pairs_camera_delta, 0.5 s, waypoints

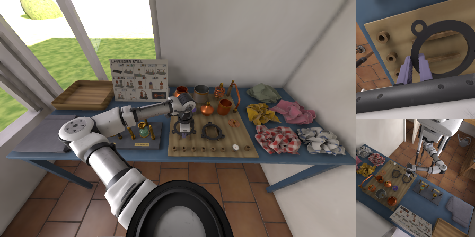R 32 87 655, 0 68 73, 2 -73 68, 14. Base. Camera 608, 0 -68 -74

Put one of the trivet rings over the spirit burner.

position x=-78 y=-61 z=-69 rotation rx=+0.2 ry=+0.0 rz=+0.0 grip=-14 | base forward=+0 left=+0 turn_left=+0.0
